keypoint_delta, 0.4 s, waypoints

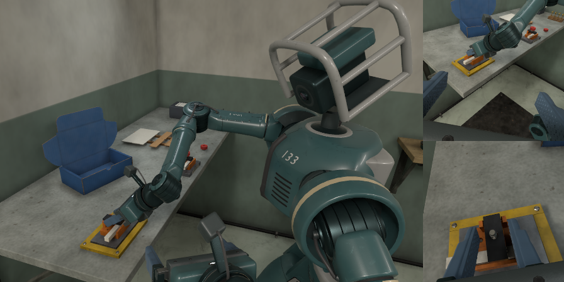R -253 525 663, -75 63 22, 27 -1 96, 37. L -26 348 363, -39 34 86, 92 14 36, 110. Base. Camera 585, 1 39 92, 100 -4 0

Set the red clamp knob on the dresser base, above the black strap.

R500491499500498502500498502 L500500500 B500500500
